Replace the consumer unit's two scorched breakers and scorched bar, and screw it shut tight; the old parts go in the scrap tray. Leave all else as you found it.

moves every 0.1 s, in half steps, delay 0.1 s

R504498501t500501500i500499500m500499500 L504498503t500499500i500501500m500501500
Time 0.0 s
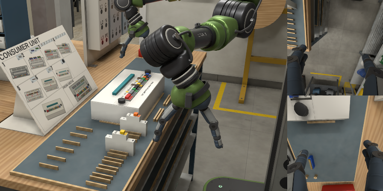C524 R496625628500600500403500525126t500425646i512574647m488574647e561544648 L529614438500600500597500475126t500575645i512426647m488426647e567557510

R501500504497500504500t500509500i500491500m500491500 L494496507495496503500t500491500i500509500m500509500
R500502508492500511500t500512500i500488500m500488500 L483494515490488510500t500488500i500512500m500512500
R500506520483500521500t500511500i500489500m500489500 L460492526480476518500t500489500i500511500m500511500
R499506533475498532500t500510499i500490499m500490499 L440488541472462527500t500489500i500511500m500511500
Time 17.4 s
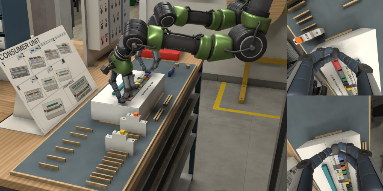C524 R506629601501600500594499465013t500483646i512514647m488514646e602578624 L483629530502600500422501562011t500514645i512486647m488486647e581579523

R501490502499470503500t500503500 L500490500500472504500t500502501
R501482502501556502500m500501501 L502482499499556503500
R501482502501614502500t500504499 L502482499498614501500
R500486500501638502500t500502499 L500488500500636500500
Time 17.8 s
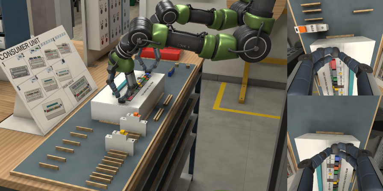C524 R506628601501600500597499475011t500485646i512514647m488514647e605579626 L484627530501600500416501554013t500516646i512486647m488486647e585580524

R503492501501644502500t500499500 L501492502503644501500t500499500
R503498501503648501500 L501498502503648501500
R503510503503648501500 L503508501503648501500
R501520502502632499500 L503520503502632499500
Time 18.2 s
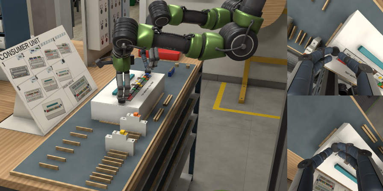C524 R507627601500600499543499409011t500485646i512514647m488514647e596576621 L483627530499600499487501599012t500515646i512486647m488486647e574577522

R501518502502548499500 L503518503501548497500
R501510502502452499500m500499499 L503512503499452498500
R503508501500384500500 L504508500499384498500t500501500
R503506501500358500500 L503506501500358500500
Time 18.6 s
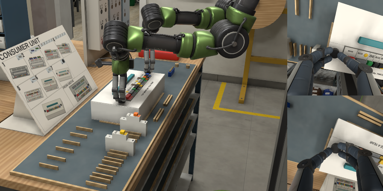C524 R506629601500600500524500403012t500485646i512514647m488514647e589573618 L483629530500600500507500600011t500514645i512486647m488486647e567575521

R503506501500352500500 L500506500500352500500
R501506502500350500500 L499506498500350500500t500502501
R503506501501354502500t500501499 L499506498498354501500t500502501
R503504501501362502500t500502499 L499504498499362503500
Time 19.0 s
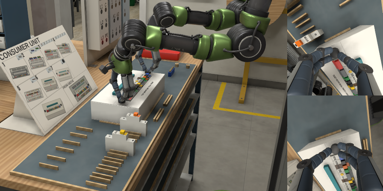C524 R506629601501600500590499457013t500484646i512514647m488514646e601578623 L483629530502600500428501569011t500514645i512486647m488486647e580579523

R500504500500400504500 L499504498500398504500
R500504500499444503500m500501501 L499504498500444504500t500502501
R500504500499478503500t500504499i500497499m500498500
Rt500505498i500495498m500496499 Lt500502501
